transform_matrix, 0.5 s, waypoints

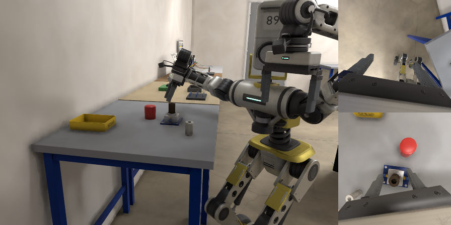R 332 -323 118, 33 -15 -93, -43 -90 0, 64. L 401 323 229, 0 0 -100, 0 -100 0, 110. Base. Camera 970 675 365, -52 -81 -26, -84 54 0
right matrix: 0.842 -0.427 0.329 0.332 -0.398 -0.904 -0.154 -0.323 0.364 -0.001 -0.931 0.118; gripper: 0.064
left matrix: 1.000 0.000 0.000 0.401 0.000 -1.000 -0.001 0.323 0.000 0.001 -1.000 0.229; gripper: 0.110
base: 0.000 0.000 0.000

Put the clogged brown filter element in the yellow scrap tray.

right matrix: 0.817 -0.460 0.348 0.326 -0.426 -0.888 -0.172 -0.312 0.388 -0.008 -0.921 0.114
